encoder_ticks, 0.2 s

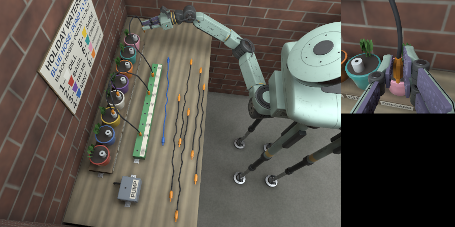R joints 79 91 -63 77 -77 46 -17, 874 -362 199, 94 17 -29, 18 -98 0, 14. Torso joints 490. Base. Camera 601 621 1131, 6 -45 -89, -99 -13 0
2950,3084,1336,2920,1171,2570,1853,14,490,0,0,2048

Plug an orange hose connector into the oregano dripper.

2908,3042,1320,2910,1120,2458,1859,0,490,0,0,2048
